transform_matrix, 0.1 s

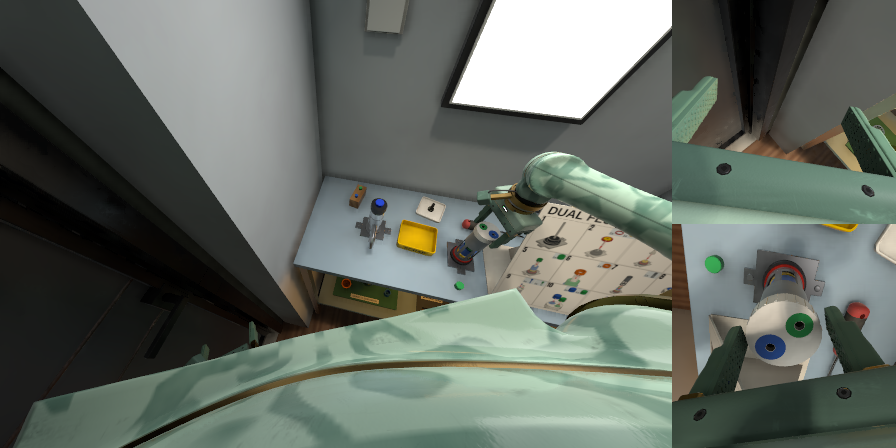R 304 -472 160, 0 1 -100, 100 -5 0, 69. L 210 242 24, 76 20 -61, 25 -97 0, 110. Base. Camera 92 -15 671, 53 -11 -84, -21 -98 0
right matrix: 0.053 0.999 0.000 0.304 0.999 -0.053 0.012 -0.472 0.012 0.000 -1.000 0.160; gripper: 0.069
left matrix: 0.594 0.254 0.763 0.210 0.152 -0.967 0.203 0.242 0.790 -0.005 -0.613 0.024; gripper: 0.110
base: 0.000 0.000 0.000

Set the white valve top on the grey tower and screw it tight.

right matrix: 0.055 0.998 0.000 0.304 0.998 -0.055 0.012 -0.472 0.012 -0.001 -1.000 0.160; gripper: 0.071
left matrix: 0.594 0.254 0.763 0.211 0.152 -0.967 0.203 0.242 0.790 -0.005 -0.614 0.024
